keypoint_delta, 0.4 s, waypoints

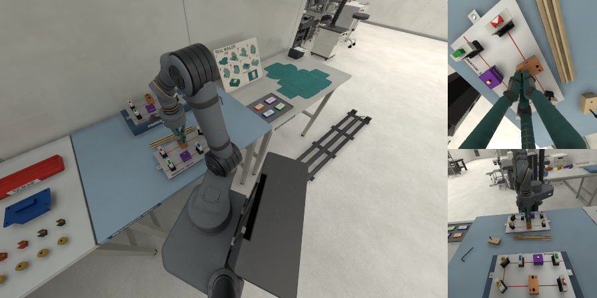R -215 597 483, -1 100 0, -75 0 66, 7. Base. Camera 667, 0 81 58, 100 0 0

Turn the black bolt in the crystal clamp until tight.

R499501501478500497522500502 B500500500
